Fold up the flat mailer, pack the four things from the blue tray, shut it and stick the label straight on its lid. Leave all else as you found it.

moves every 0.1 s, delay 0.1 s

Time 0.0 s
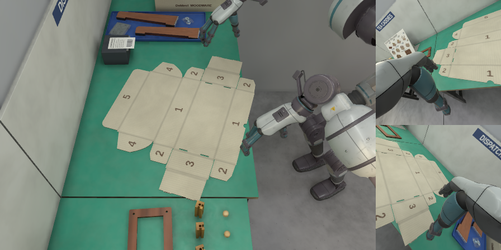C554 R534710517500600500407500464119t521486652i530630654m506630655e616636625 L563715392499600500593501536119t522514652i530370654m506370654e656694314

hold
R500498500 L500498500e499503501
R500493500e500500502 L500493500e498508504
R500486500e499497503 L501486500e497507507
R500480500e500491503 L500480501e497502508
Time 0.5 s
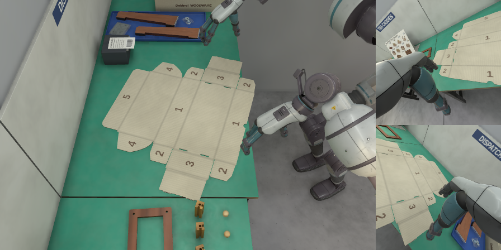C554 R534708517500600500407500464119t521486652i530630654m506630655e616636625 L563712392499600500593501536119t522514652i530370654m506370654e655696315

R501476500e501487502 L500476501e496498509
R501476500e501484502 L500476500e496495508
R500478500500500501500e501483501 L500479500e498492507
R499479500e501482501 L500479500e499490506
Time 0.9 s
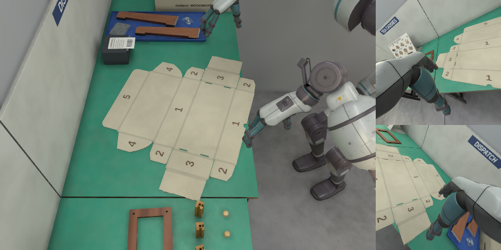C554 R534697517500600500407500464119t521486652i530630654m506630655e616630626 L563702393499600500593501536119t522514652i530370654m506370654e653695319

R500479500e500481500 L500479500e499489506
R500478500e500480500 L500477500499500501500e499488506
R500478500e500479500 L500478500e499487505
R500478500e501479500 L500479500500500500500e499487505
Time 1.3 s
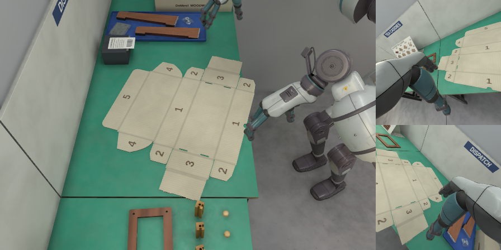C554 R534688517499600500407499464119t521486652i530630654m506630655e616622627 L563692392498600499593502536119t522514652i530370654m506370654e653690321

R500480500e501480500 L500480500e499488505
R499479500e500480500 L500479500e499488506
R499479500e500478500 L499479500e499487506
R500479500e501477499 L499480500e500487506
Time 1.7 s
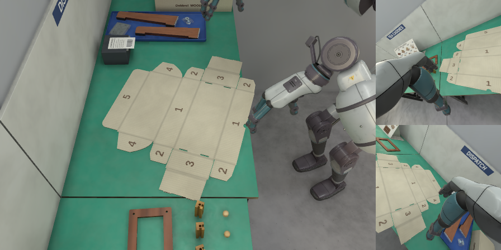C554 R534678517499600499407499464119t521486652i530630654m506630655e617613627 L563682392499600500593502536119t522514652i530370654m506370654e652685323

R501480500e501478499 L500481500e500489507
R500483500e500478499 L501483501e500491508
R500487500e499478499 L500487501e503493508
R500494500500500499500e498486499 L500495500500500499500e502501508
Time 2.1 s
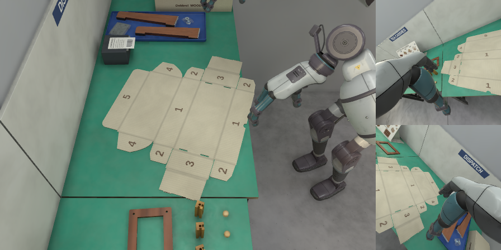C554 R534670517499600500407499464119t521486652i530630654m506630655e617603626 L563674392498600500593502536119t522514652i530370654m506370654e652680326

Re498496499 Le499507506
R499502500 L499502500
R499499500
hold
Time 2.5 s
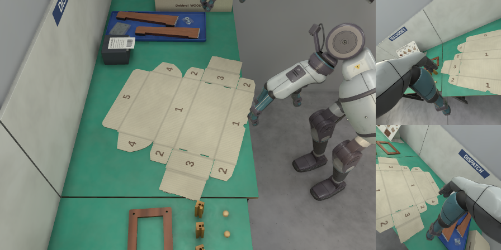C554 R534670517500600500407500464119t521486652i530630654m506630655e616599626 L563674392500600500593500536119t522514652i530370654m506370654e653681329

L501499500
hold
R500500501
R498501503500501500500
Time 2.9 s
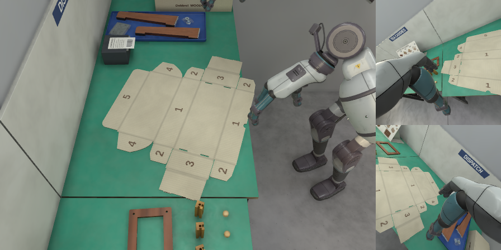C554 R534670517500600500407500464119t521486652i530630654m506630655e616599626 L563674392499600500593501536119t522514652i530370654m506370654e653681329

R497502505
R496502508500502501500
R495503510
R495505511500502501500e503519508
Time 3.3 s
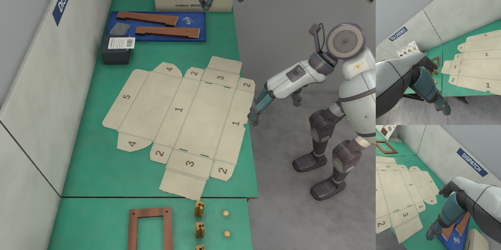C554 R532671520499600500406499466119t521486652i530630654m506630655e617602627 L563674392499600500593501536119t522514652i530370654m506370654e653681329

R494507513500503502500
R493510514500504502500
R492511514500504501500e502523507
R492512513500503501500e502526507
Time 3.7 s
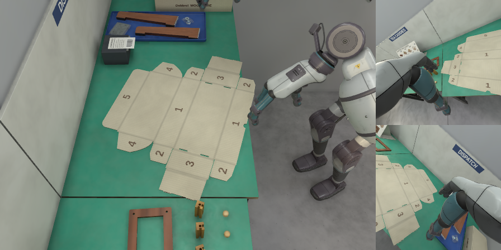C554 R529674525497600499404497471119t521486652i530630654m506630655e618611631 L563674392499600500593501536119t522514652i530370654m506370654e653681329

R492514512500503502500e501531506
R492516511500504502500e500533505
R491518509501504501500e497537504
R491520505501503501500e494541501
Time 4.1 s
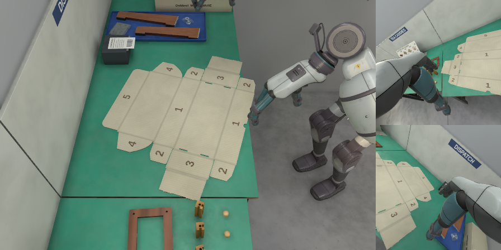C554 R525681530495600499403495476119t521486652i530630654m506630655e619624633 L563674392499600500593501536119t522514652i530370654m506370654e653681329

R490521501501502501500e493541498 Le499499500
R490521497501502501500e490542496
R489523492501502502500
R490524487e484547488
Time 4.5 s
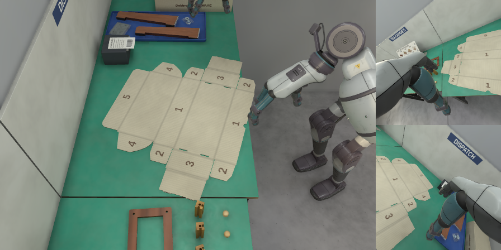C554 R521690530494600500402494479119t521486652i530630654m506630655e615641633 L563674392499600500593501536119t522514652i530370654m506370654e652681329

R489521482501500502500e482542485
R490520476502500502500e478540481
R490518471502499503500e476539477
R490514466502498503500e474535474
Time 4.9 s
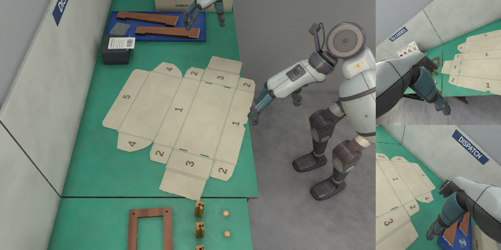C554 R517699521491600501403492479119t521486652i530630654m506630655e607660626 L563674392499600500593501536119t522514652i530370654m506370654e652681329

R491512461502498503500e472531472
R492508458503498504500e470527468
R493506455503497505500e470524466
R494502453503496506500e470520464
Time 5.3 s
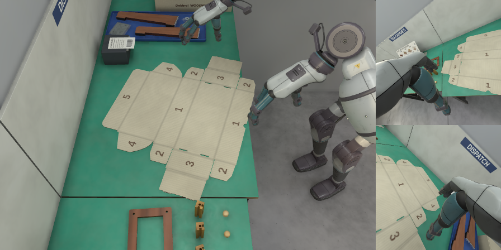C554 R513704504486599505404488476119t521486652i530630654m506630655e595674613 L563674392500600500593501536119t522514652i530370654m506370654e652681329

R496500452505496505500e469518462
R497498453506496505500e469512460
R499497456507496505500e471508460
R501498460509496504500e472506459
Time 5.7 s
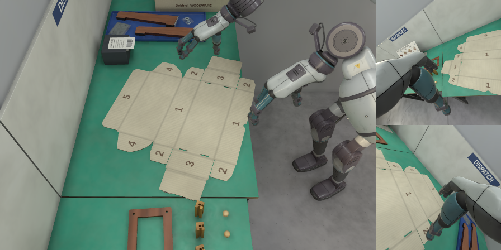C554 R511704483478597511407483469119t521486652i530630654m506630655e582682596 L563674392500600500593501536119t522514652i530370654m506370654e652681329

R503497463510495504500e474504460
R504496465511495504500e476502461
R504495468511496504500e478499461
R505493470511497503500e480497463
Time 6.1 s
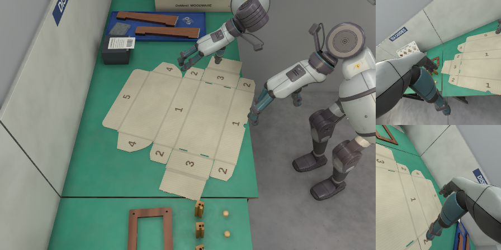C554 R512702468471592525410483460119t521486652i530630654m506630655e571684578 L563674392500600500593501536119t522514652i530370654m506370654e652681329

R506492472511497503500e482495465
R507492474510497504500e484494468
R506492476509497504500e486494471
R506491479508497504500e488494473
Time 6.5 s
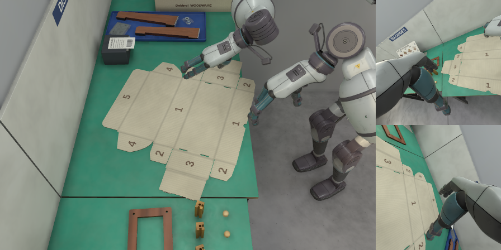C554 R515699457464586537413484453119t521486652i530630654m506630655e563682563 L563674392500600500593501536119t522514652i530370654m506370654e652681329

R506491482507498503500e490493476
R506492484506499503500
R505493487505499503500
R504495490504499502500
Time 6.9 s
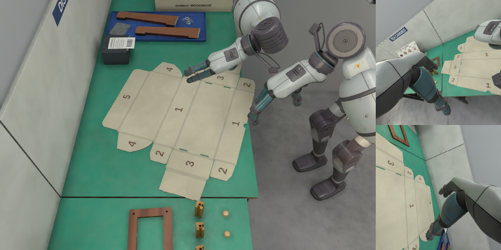C554 R517694449459579545415485449119t521486652i530630654m506630655e559679552 L563674392499600500593501536119t522514652i530370654m506370654e652681329

R503495492503499502500
R502497495
hold
R500499499501500500500
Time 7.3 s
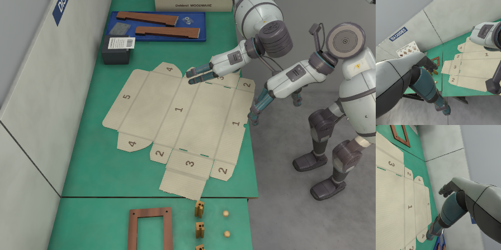C554 R518693446457577547416485448119t521486652i530630654m506630655e557678547 L563674392499600500593501536119t522514652i530370654m506370654e652681329

hold
R500500500
hold
B499500497
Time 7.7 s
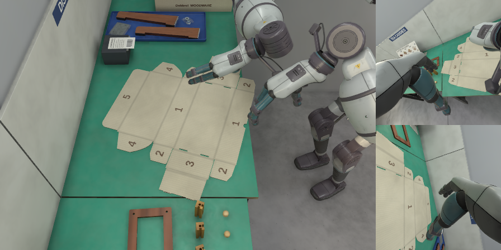C554 R518693446457576548416485448119t521486652i530630654m506630655e557678546 L563674392499600500593501536119t522514652i530370654m506370654e652681329

B497499487
B495499471
B492499455
B489498442
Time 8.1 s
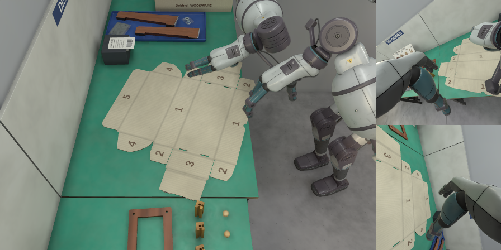C554 R518693458460576551413485453119t521486652i530630654m506630655e561678553 L559674401499600500595501530119t522514652i530370654m506370654e647681332

B487497435
B486497434
B487498437
B489499444
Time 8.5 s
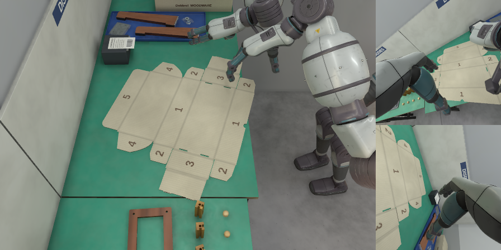C554 R521693498470576557406485471119t521486652i530630654m506630655e581678582 L551674435500600500599500511119t522514652i530370654m506370654e624681348

B492499456
R499501498500500500500 B495499472
B498499488
hold
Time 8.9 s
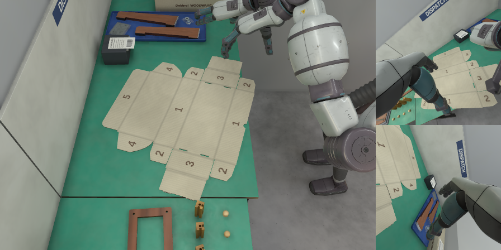C554 R528693521477577560403485482119t521486652i530630654m506630655e600678599 L550674455499600500600501500119t522514652i530370654m506370654e610681362

hold
hold
hold
hold
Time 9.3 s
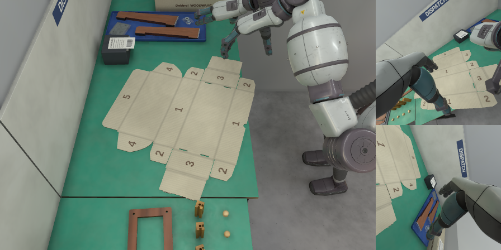C554 R527693520477576560403485482119t521486652i530630654m506630655e600678600 L549674454499600500600501500119t522514652i530370654m506370654e610681362

hold
Lt500504499i500494498m500498499
Lt499514494i500487493m500489494
Lt500523487i500475483m500484489
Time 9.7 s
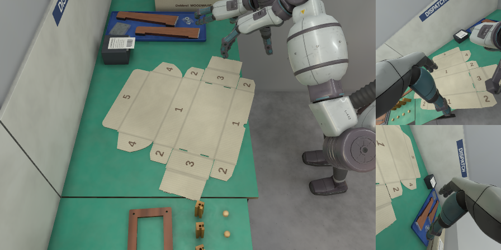C554 R527693521477576560403485482119t521486652i530630654m506630655e600678600 L549674454499600500600501500119t521516651i530368653m506369654e610681363

Lt501525481i500475480m500476482
Lt504518484i500483484m500483486
Lt501509490i500492491
Lt499503496i500497496m500493494
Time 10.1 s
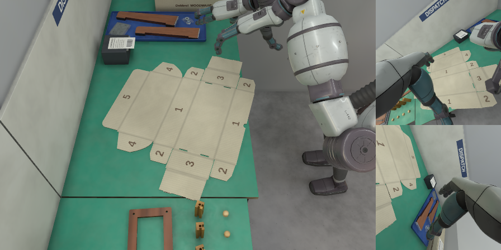C554 R527693521477576560403485482119t521486652i530630654m506630655e600678600 L550674454499600500600501500119t524543633i530343634m506345636e610681363

hold
Lm500497497
Rt500496499i500506498m500502499 Li500499499
Rt500486494i500512494m500511494
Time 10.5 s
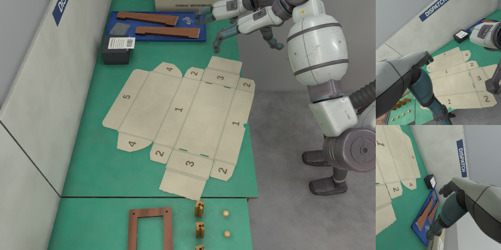C554 R527693521477576560403485482119t521486652i530630654m506630654e600678600 L549674454499600500600501500119t522544630i530341631m506340632e610681363

Rt500477487i500524484m500520487
Rt503476483i500524481m500522483
Rt505482484i500519482m500519483
Rt502490490i500510489m500512489
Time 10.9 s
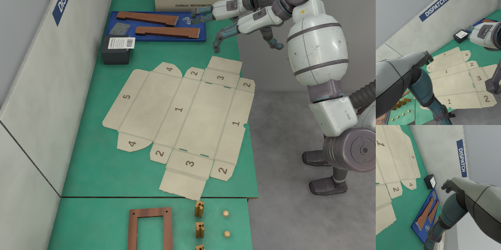C554 R527693521477576560403485482119t523462638i530653638m506651640e600678600 L549674454499600500600501500119t522544630i530340630m506340632e610681363

Rt497496495
hold
R500504500500500499500t497502501i500497503m500498502 L498502497499501500500t500498501i500502502m500502502e502496495
R499524500498500494500t499506504i500493506m500494506 L485512484497505500500t500494504i500505505m500505505e512485477
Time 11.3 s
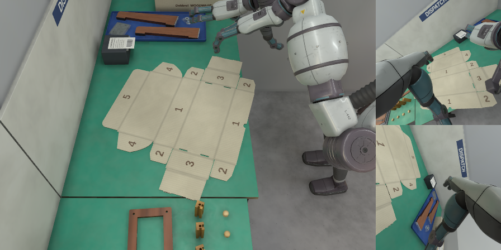C554 R527693521477577560403485482119t522456630i530660631m506660632e600678600 L549674454499600500600501500119t522544630i530340630m506340632e610681363

R498545499496500488500t500508509i500490509m500491509 L472523469494509501500t499492508i500509508m500508508e521486468
R498556499495500486500t500511509i500489509m500489509 L466528460493511501500t500489510i500511510m500510510e524494471
R497556499495499486500t500512509i500489509m500489509 L465529460493512501500t500489509i500511509m500511509
R498556500495499486500t500511506i500489508m500489508 L465528461493512502500t500490507i500511509m500512509e520505484
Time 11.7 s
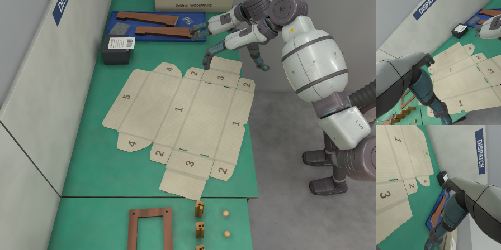C554 R527712520491582556402501482119t521465639i530648641m506649642e603685599 L538684440499600490599500486119t521534639i530350640m506349641e617676353

R499552501495500487500t500507504i500489508m500489508 L467529462492512502500i500511508m500512508e518508488
R499532501497500492500t500504502i500489507m500489507 L467529461492512502500t500496502i500512507m500511507
R499510500t500502502i500489507m500489507 L466528461492512502500t500497501i500512507m500511506
Rt500502502i500489505m500489504 L466529460492512502500t500498501i500511505m500511504
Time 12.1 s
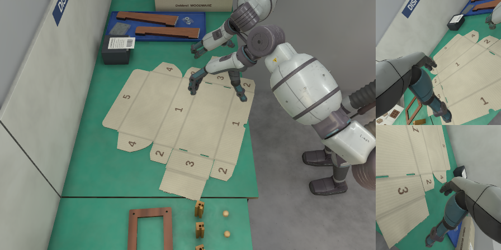C554 R527730520504585552403516481119t521475645i530635651m506636652e606692597 L523696423495598479595498468119t522525645i530364650m506364651e624678347

Rt500505503i500489503m500488502 L467529460492512502500t500495503i500511504m500511502
Rt500508504i500490501m500488500 L466529461492511502500t500493505i500511502m500511501
Rt500510505i500492500m500489500 L466529461492511502500t500491505i500508501m500510500
Rt500511505i500492500m500489500 L466529461492512502500t500490504i500508500m500510500
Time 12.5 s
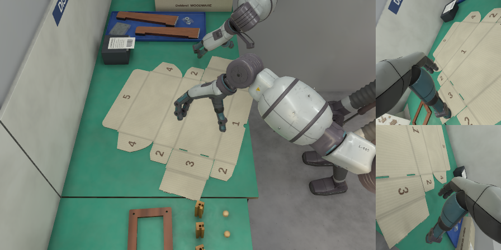C554 R527730520503585552403515481119t521482649i530621655m506621654e606692597 L509708406489594468588495453119t521519650i530378655m506378654e627679345

Rt500511503i500491500m500489500 L466529461492512502500t500489503i500508500m500510500e498499501
Rt500511501i500490500m500489500 L467529461492512502500t500489502i500510500m500511501
Rt500509500i500489500m500489500 L467528461492512502500t500490501i500510500m500511500
Rt500508500i500489500m500489500 L467529461492512502500t500490500i500511500m500511500
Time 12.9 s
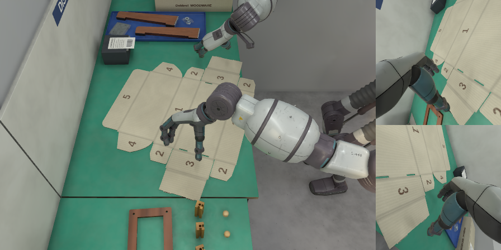C554 R527730520503585552403515481092t521496653i530610654m506607654e606692597 L494721388481590460578489439095t521506653i530389655m506391655e626679346

Rt500509500i500494500m500495500 L468527463492511502500t500490500i500511500m500505500
Rt500510500i500495500m500496500 L480517477495507501500t500490500i500504500m500505500
Rt500511500i500496500 L493505493498503501500t500490500i500504500m500504500
Rt500511500 Lt500489500
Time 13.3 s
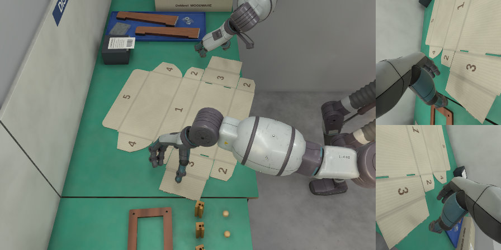C554 R527730520504585552403516481073t521507653i529601654m506599655e606692597 L483730375475586455570484430074t521493654i530400655m506399655e621680350

Rt500502500m500499500 Lt500495500i500501500m500501500
Rt501510499i500492499m500496499 Lt500495500i500506500m500503500
Rt500502500i501500500m500499500 Lt500500499i500501500m500501500
R499501499t500504500i500501500m500501500 L499501499t500497500
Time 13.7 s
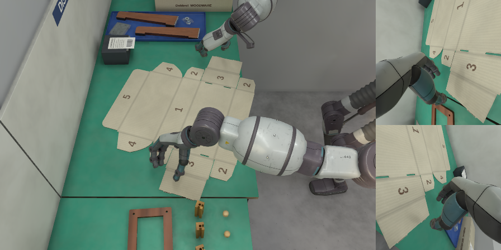C554 R527730520503585552403515481059t522516653i529594654m506596654e606692597 L484729375474586455570484430062t521485653i530404655m506403655e622680350

Lt500497500m500499500
Rm500501500
R500500500t500501500 L500500500
hold
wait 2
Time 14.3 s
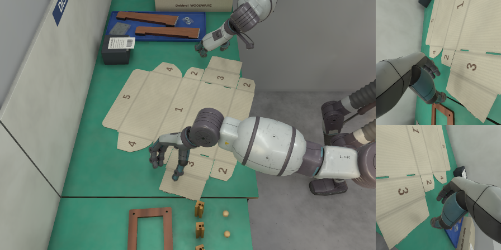C554 R527730520503585552403515481060t522518653i530597654m506598654e606692597 L483730375474585455570484430060t522482653i530402655m506402655e622680350

L500500501e501513506
Le501524512
Le501526514
Le501524515
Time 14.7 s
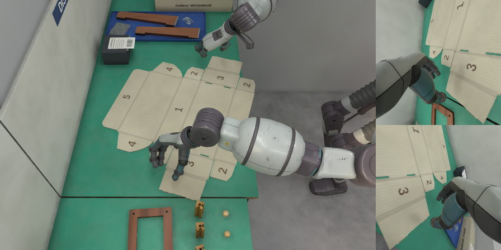C554 R527730520503585552403515481059t522518653i530597654m506598654e606692597 L483730375474586455570484430060t522482653i530402655m506402655e622685352

Le500524517
Le499524518
L500501501e499523519
Le498523521
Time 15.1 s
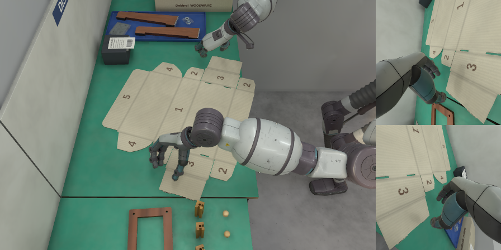C554 R527730520504585552403515481059t522518653i530597654m506598654e606692597 L483730375474586455570485430060t522482653i530402655m506402655e622696359

Le497522523
L500500501e497521524
Le497515519
hold
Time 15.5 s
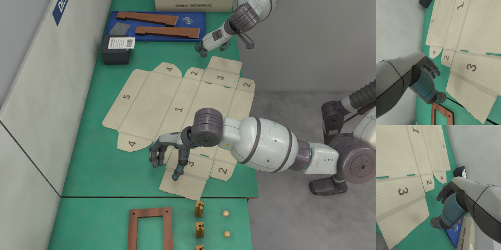C554 R527730520503585552403515481059t522518653i530597654m506598654e606692597 L483729375474586456570485430060t522482653i530402655m506402655e621705369

hold
hold
hold
hold
Re504512495
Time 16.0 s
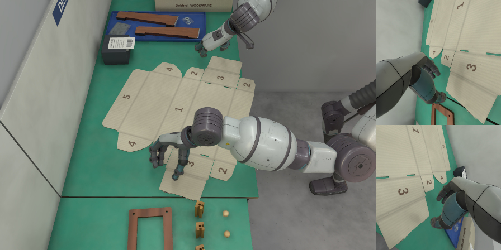C554 R527730520503585552403515481059t522518653i530597654m506598654e606692597 L483729375474585455570484430060t522482653i530402655m506402655e620707371

Re509526488
Re512533484
Re513533482
R500500500e513533479
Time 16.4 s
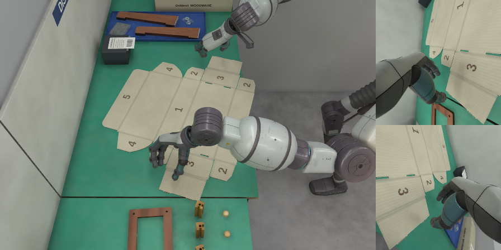C554 R527730520504586551403516481059t521518653i529597654m506598654e609701593 L483729375474585455570484430060t522482653i530402655m506402655e620707371

Re514532477
Re514530476
R500500500e513529474
Re514528472 L500501500
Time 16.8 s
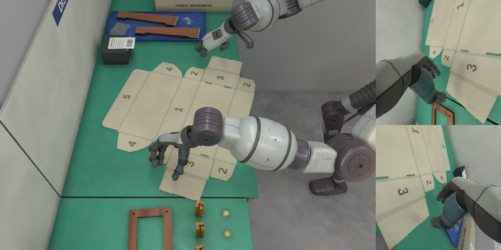C554 R527730520504586551403516481059t521518653i529597654m506598654e615715584 L483729375474585455570484430060t522482653i530402655m506402655e620707371

R500500500e514527470
Re514525468
Re513523468
R500500500e509514478
